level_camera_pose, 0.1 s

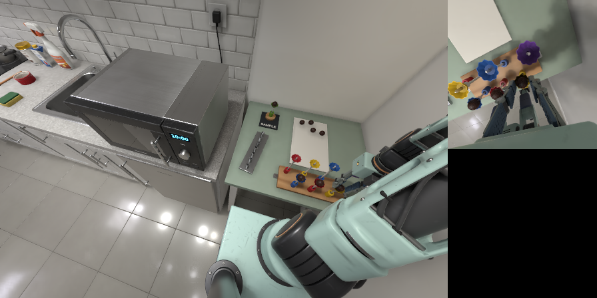R 462 595 203, 0 100 0, 89 0 -46, 35. Camera 723, 0 85 53, 100 0 0
R616649301500600500589500454035

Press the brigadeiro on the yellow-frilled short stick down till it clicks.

R616646301500600500589500454035
